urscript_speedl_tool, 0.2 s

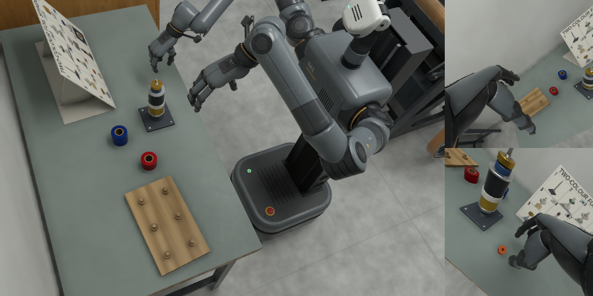R -68 1172 1020, 0 100 -2, -82 -1 -57, 28, tips 17 16 123, 26 77 125, 6 43 75, -13 40 67. L 91 822 641, 0 100 0, 91 0 41, 96, tips 17 13 122, 29 -106 123, 6 -107 125, -18 -107 121. Base. Camera 2058, 12 86 50, 99 -14 0

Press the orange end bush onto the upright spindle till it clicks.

speedl(in_tool([-0.007, -0.010, 0.114, 0.01, 0.01, 0.05]), a=5) # right
rq_move(182) # right
set_thumb([0.000, 0.000, 0.000]) # right
set_index([0.000, 0.000, 0.000]) # right
set_middle([0.000, 0.000, 0.000]) # right
set_ring([0.000, 0.000, 0.000]) # right
speedl(in_tool([0.000, 0.000, 0.000, 0.00, 0.00, 0.00]), a=5) # left
rq_move(0) # left
set_thumb([0.000, 0.000, 0.000]) # left
set_index([0.000, 0.000, 0.000]) # left
set_middle([0.000, 0.000, 0.000]) # left
set_ring([0.000, 0.000, 0.000]) # left
set_base([0.000, 0.000, 0.00])
